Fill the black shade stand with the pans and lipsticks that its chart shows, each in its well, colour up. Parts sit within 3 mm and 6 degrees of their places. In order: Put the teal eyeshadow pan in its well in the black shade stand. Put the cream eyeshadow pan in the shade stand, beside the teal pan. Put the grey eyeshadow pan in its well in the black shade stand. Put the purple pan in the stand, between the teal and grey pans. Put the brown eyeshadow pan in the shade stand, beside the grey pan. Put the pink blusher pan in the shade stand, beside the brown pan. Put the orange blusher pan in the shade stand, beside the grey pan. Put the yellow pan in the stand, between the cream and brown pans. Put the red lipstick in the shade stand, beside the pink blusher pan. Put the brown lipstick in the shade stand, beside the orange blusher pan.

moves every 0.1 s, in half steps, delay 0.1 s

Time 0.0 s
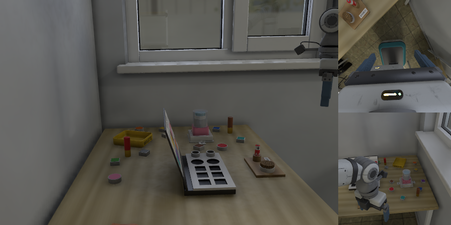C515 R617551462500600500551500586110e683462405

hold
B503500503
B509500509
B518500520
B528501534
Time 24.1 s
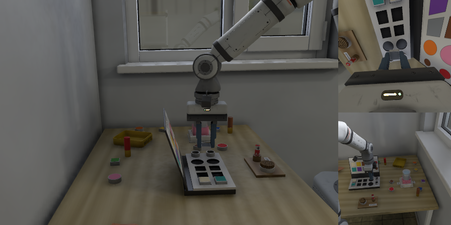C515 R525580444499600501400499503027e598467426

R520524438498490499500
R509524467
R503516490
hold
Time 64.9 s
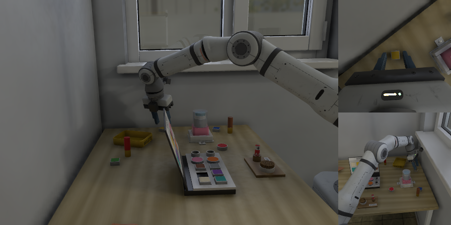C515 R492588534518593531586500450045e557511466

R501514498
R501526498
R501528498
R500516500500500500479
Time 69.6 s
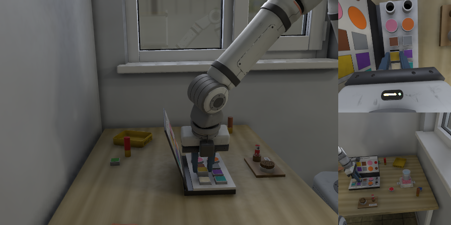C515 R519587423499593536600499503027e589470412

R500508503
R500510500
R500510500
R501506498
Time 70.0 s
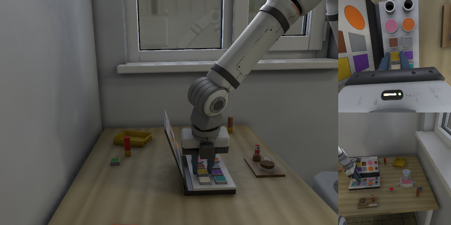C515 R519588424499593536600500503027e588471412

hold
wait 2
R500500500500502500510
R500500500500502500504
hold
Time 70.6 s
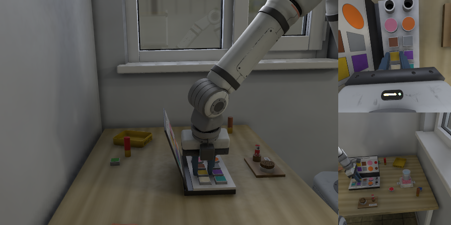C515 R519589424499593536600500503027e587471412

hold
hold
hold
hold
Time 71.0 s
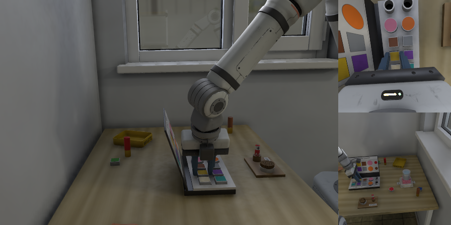C515 R519589424499593536600500502031e587471412

hold
R500488500
R499472502500500500507
R501444506497500500500
R501420513494500501500
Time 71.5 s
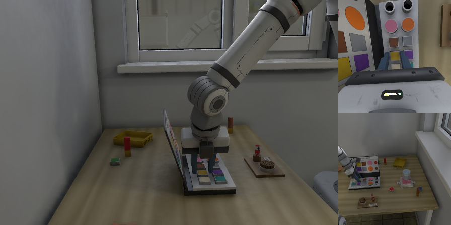C515 R519587424499593536600500502031e589470412

R496402519493500500500
R488396526491500499500
R475398534491502499500
R465404541490502500500
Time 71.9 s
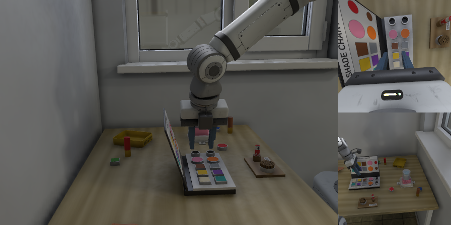C515 R518569427500595531600500502038e599466415

R449416549490502500500
R439428557488500499500
R427446563488500499500
R418462564487500501500
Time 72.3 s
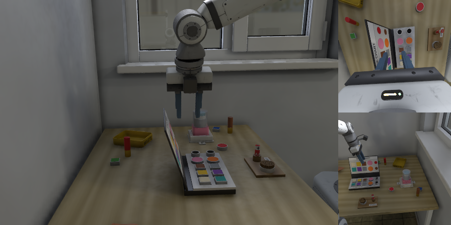C515 R509551437500597524600500501038e598467419

R413482565489502502500
R410496565490502500500
R411512564490502500500
R410526563489500502500
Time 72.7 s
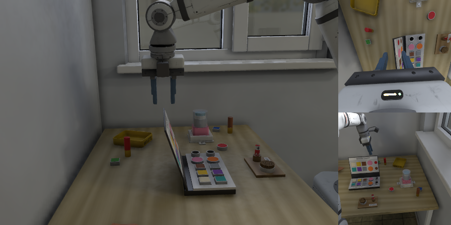C515 R493546449500599516600500501038e583473425

R413540561489500502500
R417552556489502502500
R425564549490502500500
R435574544492502501500
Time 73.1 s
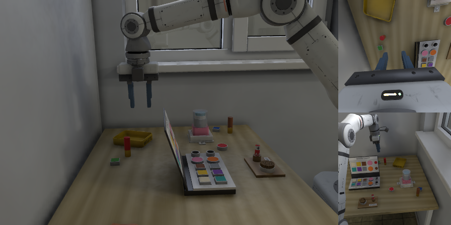C515 R475553461500600507600500500038e565486434

R450582535492500501500
R464582526492500501500
R481566513
R494544505
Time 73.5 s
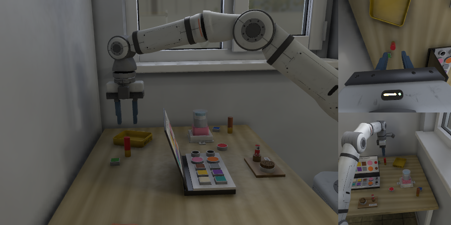C515 R465569469500600501600500500038e553500441

R502518501
R500506500
R500500500
hold
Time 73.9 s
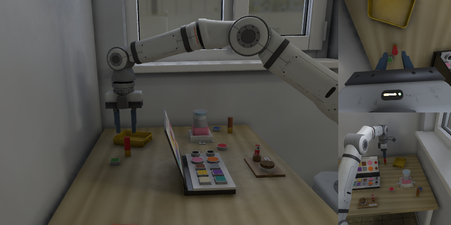C515 R464575469500600500600500499038e551502442

hold
hold
R501520498
R501540498
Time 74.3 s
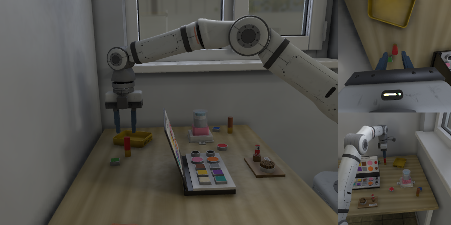C515 R464575469500600500600500500038e552502442

R501548498
R501538498
R501522498
R501514498500500500477
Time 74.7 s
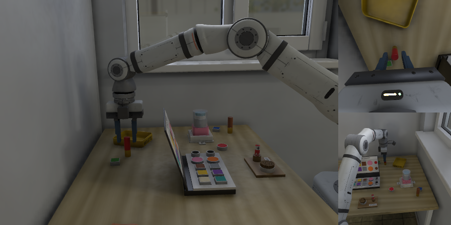C515 R464583469500600500600500500038e550504442

R500506500
hold
hold
R500500500
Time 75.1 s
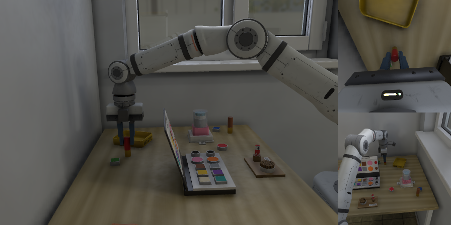C515 R464584469500600500600500500020e550504442

hold
hold
R500500500500500500496
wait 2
R503490500
R509476501
R532462504
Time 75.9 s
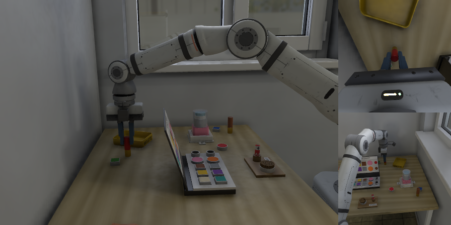C515 R464584469500600500600500500019e550504442

R559454504
R585454503
R598456502498498499500
R604462500
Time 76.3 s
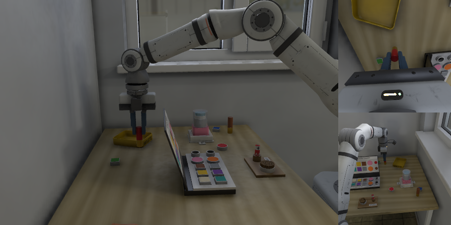C515 R476575470500600501600500500019e559493441

R607466496500498500500
R607472489500498500500
R606478484
R603486474500498497500
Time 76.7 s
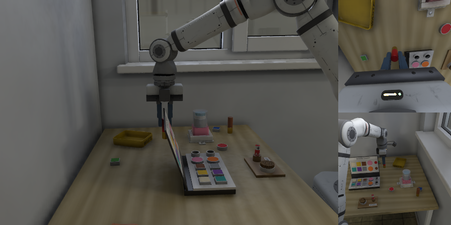C515 R497569469499600500600501501019e577479438

R598494460
R581506447
R557516440500498500500
R529520450
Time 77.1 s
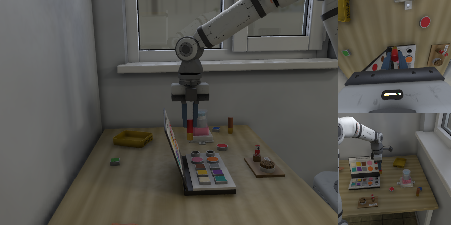C515 R515569460500600500600500502019e592470431

R512518467
hold
hold
R500500500
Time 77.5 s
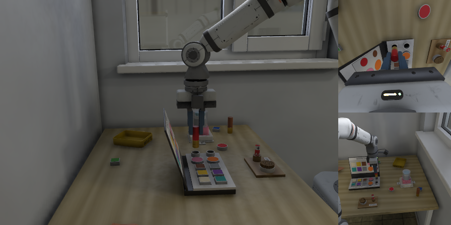C515 R518572454500600500600500503019e595468429

hold
hold
R498510499
R500520497
R500522500
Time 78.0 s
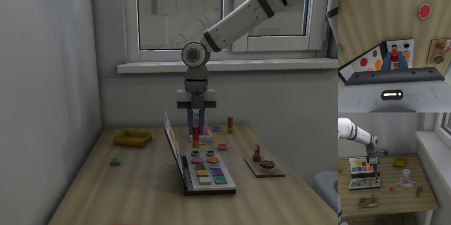C515 R518572454500600500600500503019e595468429

R500514503
R500508503
R499508502
R500514500
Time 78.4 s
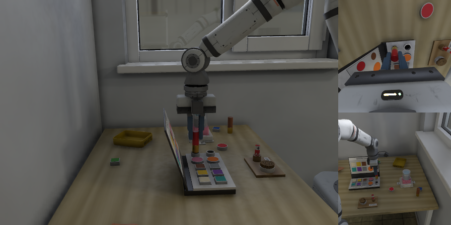C515 R518576454500600500600500503019e593469429

R500520500
R501520498
R500516500
R500510500
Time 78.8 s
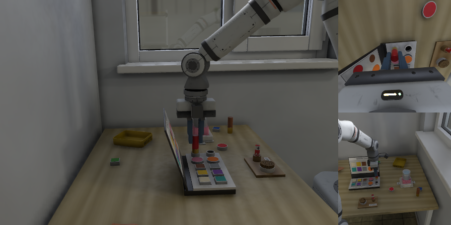C515 R518579454500600500600500503019e592470430

hold
hold
R500500500500500500510
R500500500500500500507
hold
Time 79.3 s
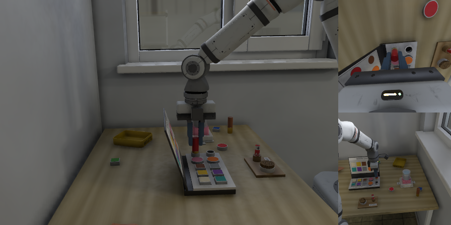C515 R518581454500600500600500503019e591470430

hold
hold
hold
R500488500
R502472501500500500512
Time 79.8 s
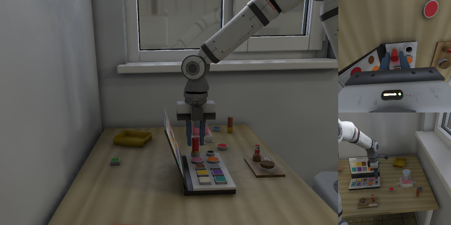C515 R518581454500600500600500503026e591470430

R501450508
R505440521
R522450551503500500500
R542468578504502501500
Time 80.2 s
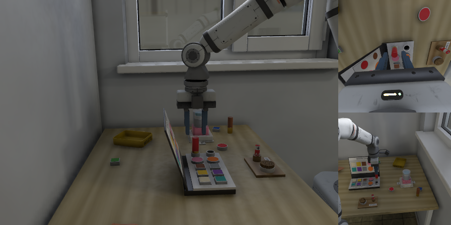C515 R518571457500600500600500503038e595468429

R555484595506502499500
R558490597506502499500
R558496597
R560500598506502499500
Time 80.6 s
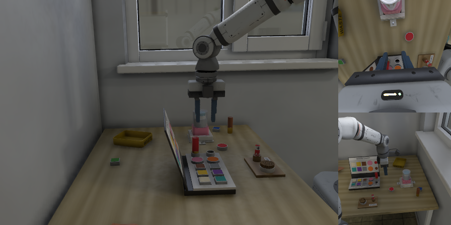C515 R529568475500600504600500502038e601467432

R560502598507502500500
R559504595507502500500
R559504595506500499500
R558506597506500499500
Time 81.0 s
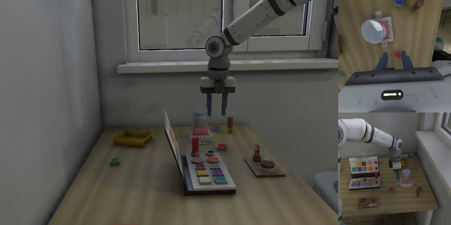C515 R541568495499600507600501501038e604467437

R558510597506502499500
R557514594506502499500
R555516587506502499500
R548518577
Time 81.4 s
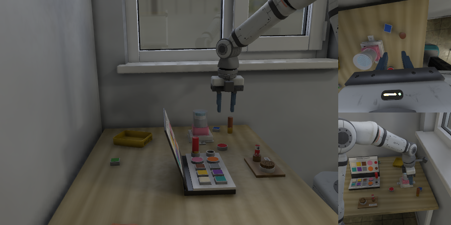C515 R552570514500599510600500500038e605468444

R534520552
R518522530503500500500
R507514510
hold
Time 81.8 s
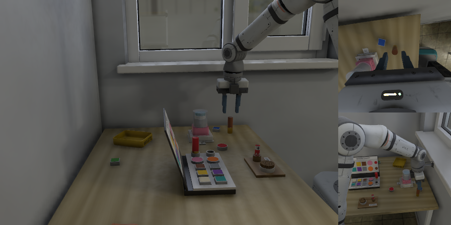C515 R558574523500599512600500499038e605470450

hold
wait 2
R498520499
R498540499
R498548499
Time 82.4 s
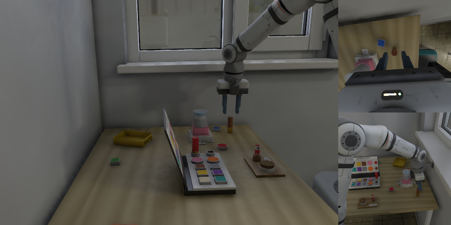C515 R558575524500599512600500499038e605471451

R500538500
R500524500
R500514500500500500477
R500506500
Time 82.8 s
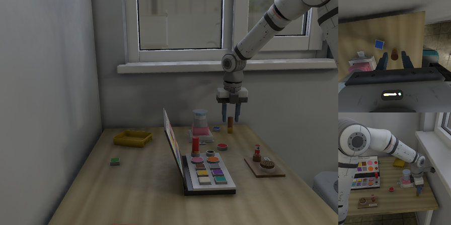C515 R558584524500599512600500499038e602473454

R500502500
R500502500
hold
hold
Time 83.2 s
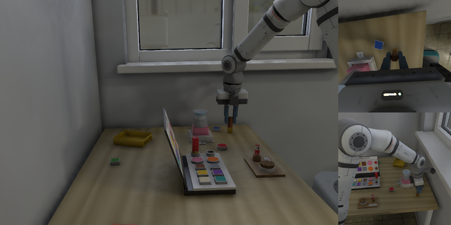C515 R558585524500599512600500499019e602473455

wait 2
R500490497
R497478490
R485466467
R475464439
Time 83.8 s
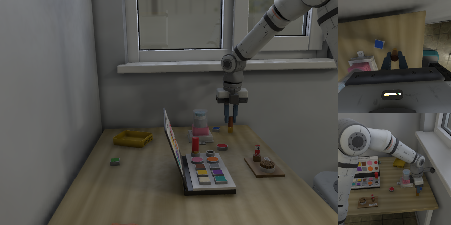C515 R558583523500599512600500499019e603472453

R464466417500498500500
R460470406
R458474402
R457476399500498500500
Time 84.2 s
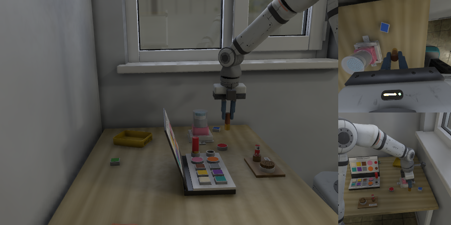C515 R552576508500599513600500500019e605468443

R457480399
R458482398
R457484399497498500500
R457486399
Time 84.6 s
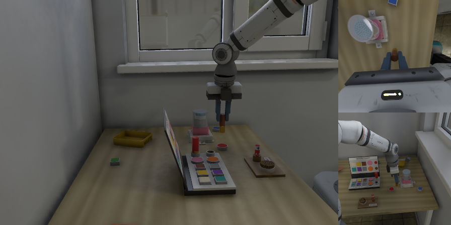C515 R543572488500599513600500501019e607466433

R456490398
R457492399500498500500
R461498404
R464504417
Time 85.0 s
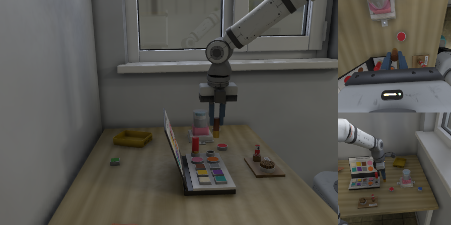C515 R535570468500599513600500502019e608465427

R475512442
R486516468
R495512489
R498506496
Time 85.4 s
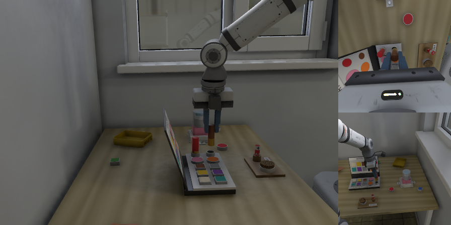C515 R529571455500599513600500503019e605465424

R500500500
hold
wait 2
R498508499
R500514497
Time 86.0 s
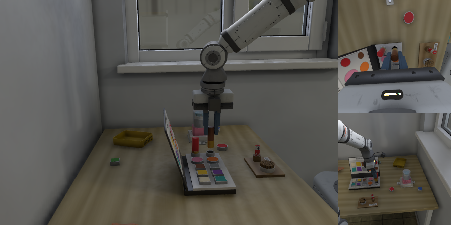C515 R529572455500599513600500503019e605465424

R498516499
R499510502
R499508504
R500508503
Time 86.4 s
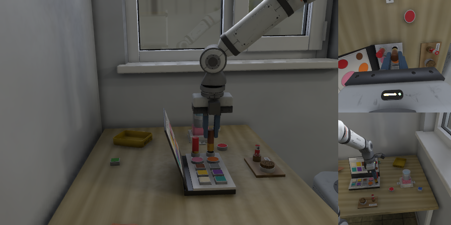C515 R529575455500599513600500503019e603465425

R502514501
R501520498
R501522498
R498518499
